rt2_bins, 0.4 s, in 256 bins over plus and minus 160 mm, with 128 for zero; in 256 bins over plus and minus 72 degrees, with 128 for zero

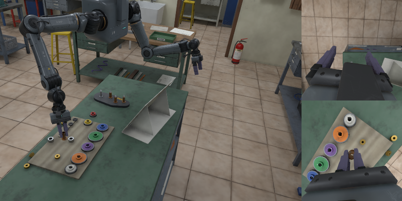R 179 -690 133, 30 -21 -93, -58 -81 0, 17. L 609 310 226, 34 0 -94, 0 -100 0, 94. Base. Camera 970 -1436 1031, -33 78 -54, 90 43 8

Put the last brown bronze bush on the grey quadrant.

0 133 216 127 128 128 125 255 128 128 128 128 128 128 0 128 128 128
